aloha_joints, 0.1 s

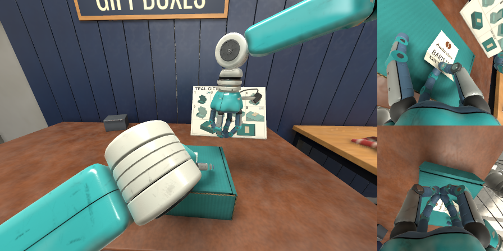R joints 92 34 -93 79 100 -72 -83, 509 -103 166, 0 0 -100, -81 59 0, 5, tips 0 -10 120, 8 0 119, 0 8 119, -9 0 119. L joints 23 5 -52 112 -21 -90 -128, 433 19 114, 77 -7 -63, 63 -5 78, 0, tips 0 4 122, 76 0 122, 0 -4 122, -75 0 122. Torso joints 500. Base. Head 0 22. Camera 169 0 331, 93 0 -37, 0 -100 0
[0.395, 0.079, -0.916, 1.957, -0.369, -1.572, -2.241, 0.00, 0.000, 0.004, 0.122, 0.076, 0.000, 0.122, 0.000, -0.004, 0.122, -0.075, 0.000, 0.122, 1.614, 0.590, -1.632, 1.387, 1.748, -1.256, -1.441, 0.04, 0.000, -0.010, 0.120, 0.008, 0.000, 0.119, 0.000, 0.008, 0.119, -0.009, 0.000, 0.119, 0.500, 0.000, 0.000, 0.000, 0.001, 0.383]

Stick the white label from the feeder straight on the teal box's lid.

[0.395, 0.080, -0.916, 1.958, -0.369, -1.572, -2.241, 0.00, 0.000, -0.011, 0.113, 0.076, 0.000, 0.121, 0.000, 0.009, 0.113, -0.075, 0.000, 0.121, 1.625, 0.549, -1.650, 1.363, 1.753, -1.237, -1.516, 0.00, 0.000, -0.004, 0.116, -0.001, 0.000, 0.113, 0.000, -0.001, 0.112, 0.000, 0.000, 0.113, 0.500, 0.000, 0.000, -0.001, 0.001, 0.383]
